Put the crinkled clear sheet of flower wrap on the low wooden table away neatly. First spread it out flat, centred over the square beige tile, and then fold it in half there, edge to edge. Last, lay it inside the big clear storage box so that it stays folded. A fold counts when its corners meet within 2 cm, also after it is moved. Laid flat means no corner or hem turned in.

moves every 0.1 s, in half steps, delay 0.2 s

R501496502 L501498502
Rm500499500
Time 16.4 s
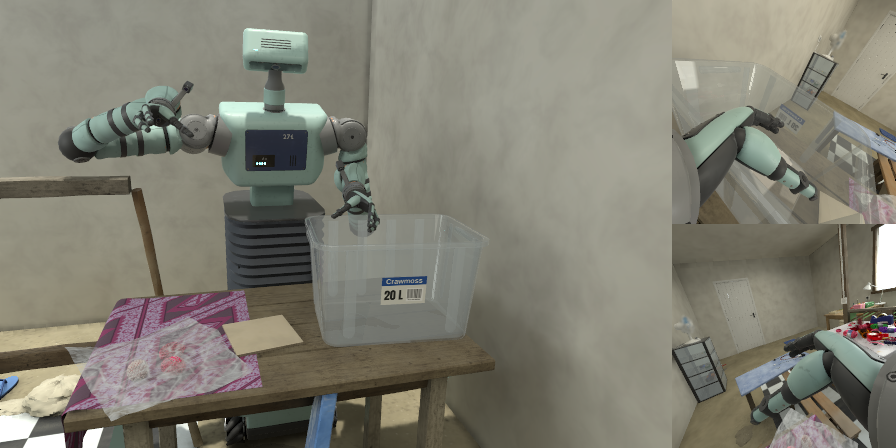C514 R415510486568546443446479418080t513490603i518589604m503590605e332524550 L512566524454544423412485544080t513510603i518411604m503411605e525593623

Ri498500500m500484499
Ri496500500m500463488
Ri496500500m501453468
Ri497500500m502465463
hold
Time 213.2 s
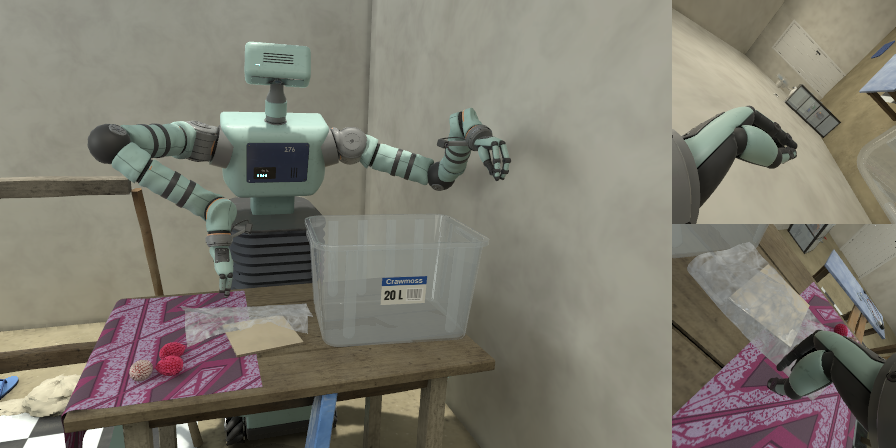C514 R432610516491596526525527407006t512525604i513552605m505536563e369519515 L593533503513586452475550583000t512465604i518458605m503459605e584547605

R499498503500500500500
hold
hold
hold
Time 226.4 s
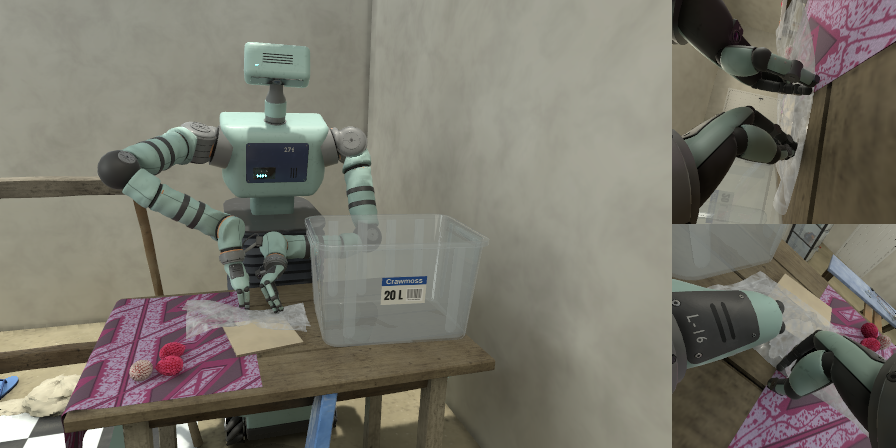C514 R444623520508596525526522406006t512525604i513551605m505536563e375534513 L466623517539580454532535588000t512462604i519460605m503461605e526593585

R481498498499500507500
R481498498497500508500i499502500
R480498496497498508500
R480498496499498507500
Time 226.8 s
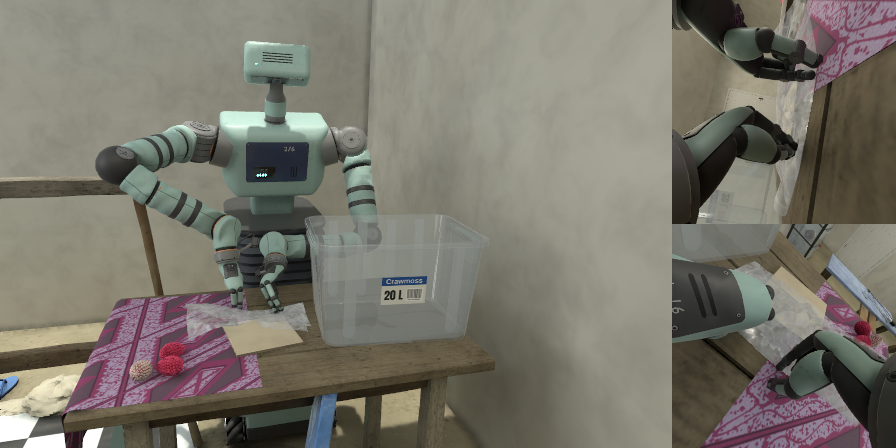C514 R439623519503597524525522406006t512525604i513552605m505536563e374532513 L466623517538580454532535588000t512462604i519460605m503461605e526593585

R481496498499498507500
R479496499497498508500
R479498499497498508500
R481498498499498507500
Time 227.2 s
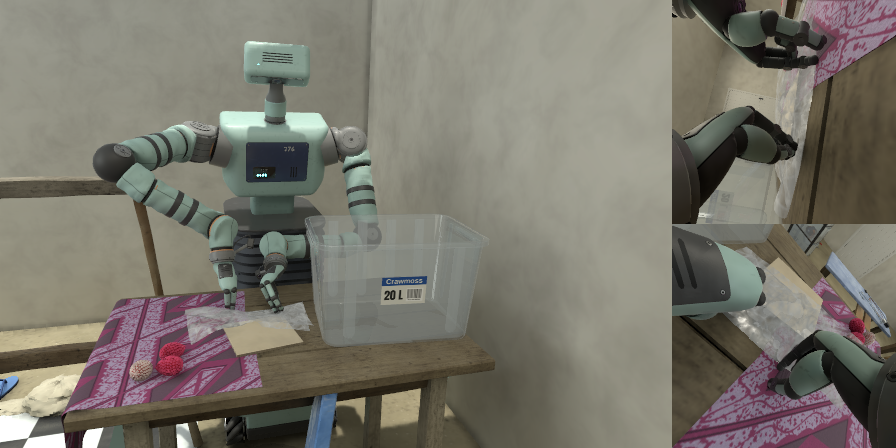C514 R435623518497597522526522406007t512525604i513553605m505536563e372530514 L466623517539580454532535588000t511462604i519460605m503461605e526593585

R483498497498500505500
R486498498498500505500
hold
R498498501
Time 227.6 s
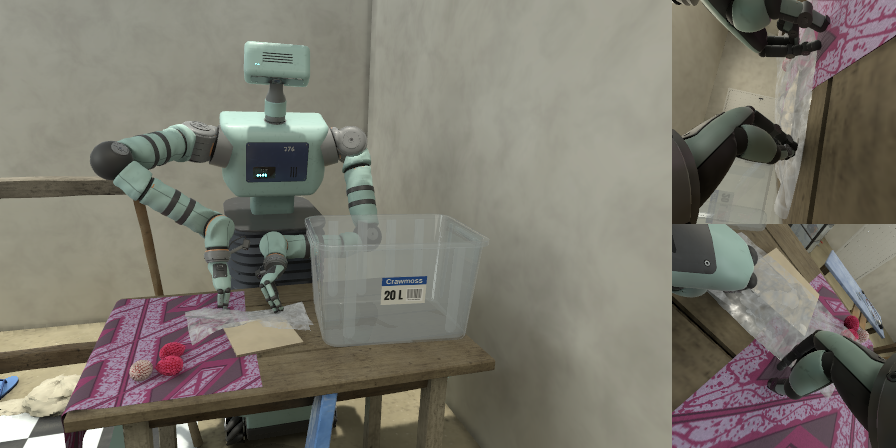C514 R430623517492597521525522406007t512525604i513553605m505536563e370530514 L466623517539580454532535588000t511462604i519460605m503461605e526593585

hold
hold
hold
hold
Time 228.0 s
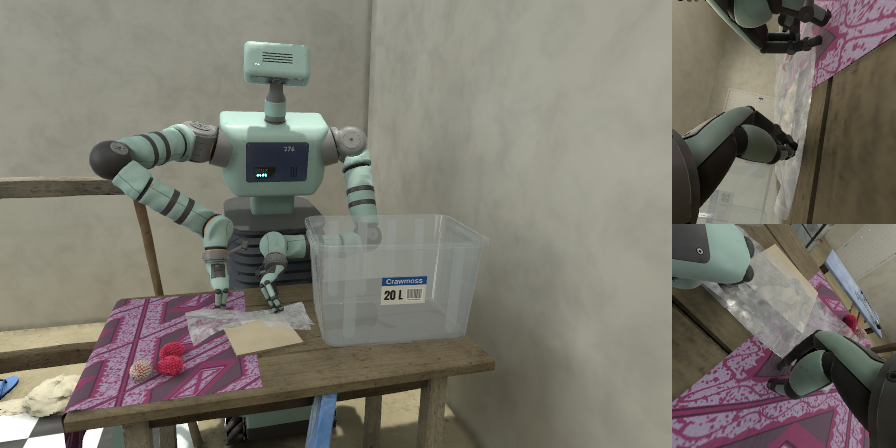C514 R430623517491597521525522406007t512525604i513553605m505536563e370529514 L466623517539580454532535588000t511462604i519460605m503461605e526593585

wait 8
Ri499500501
hold
hold
R499498503i500501500
hold
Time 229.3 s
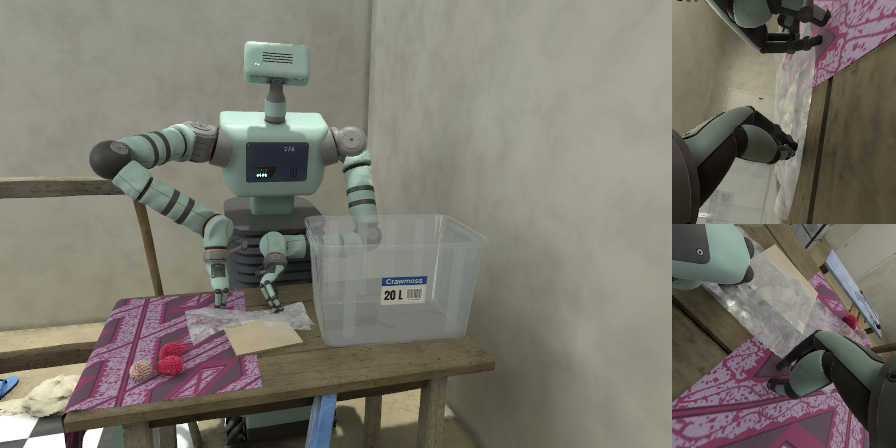C514 R430623517491597521525522406006t512525604i513552606m505536563e370529514 L466623517539580454532535588000t511462604i519460605m503461605e526593585

hold
hold
hold
hold
Ri499501499
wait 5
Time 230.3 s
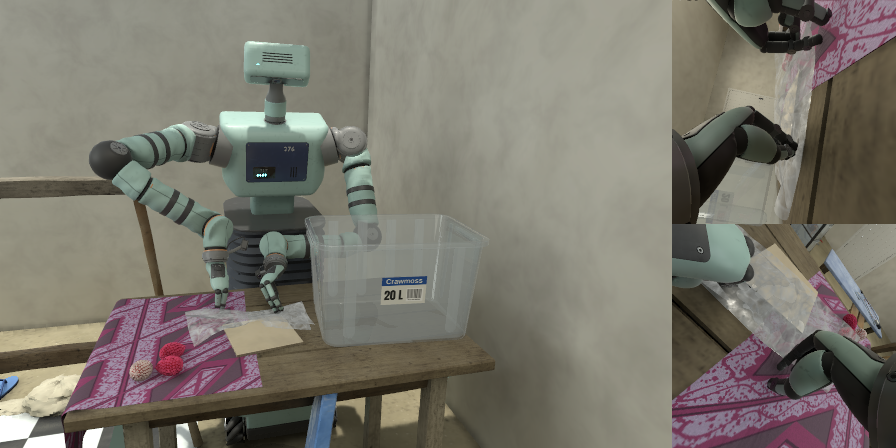C514 R430623517491597521525522406007t512525604i513553605m505536563e370529514 L466623517539580454532535588000t511462604i519460605m503461605e526593585

hold
hold
hold
Ri500500501
hold
hold
hold
hold
hold
Ri500500499
hold
hold
Ri500501500
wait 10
R501496502
R504486503499500498500
R510476502500500496500
